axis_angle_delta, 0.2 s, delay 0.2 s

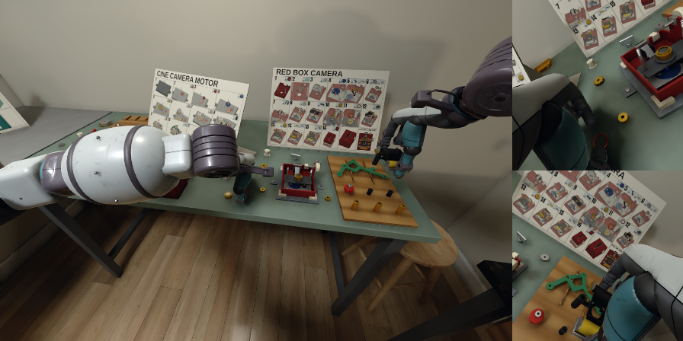R 713 -272 137, 1 0 -100, 100 -1 1, 56, tips 22 6 154, 22 110 155, 9 55 79. L 668 108 8, 4 0 -100, -100 0 -4, 20, tips 24 -30 133, 25 -86 135, 9 -54 93. Base. Head 9 39. Camera 263 13 421, 77 12 -63, 15 -99 0

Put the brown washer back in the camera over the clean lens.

right position: 0.0 0.0 0.1; gripper: 4.1; thumb: 0.0 1.5 0.0; index: 0.1 -1.5 0.0; middle: 0.0 0.0 0.1
left position: 0.1 0.0 -0.9; rotation: -0.19 -0.98 0.00 0.2; gripper: 2.0; thumb: 0.0 0.0 0.0; index: 0.0 0.0 0.0; middle: 0.0 0.0 0.0
base: 0.0 0.0 0.0
head: -0.1 0.0
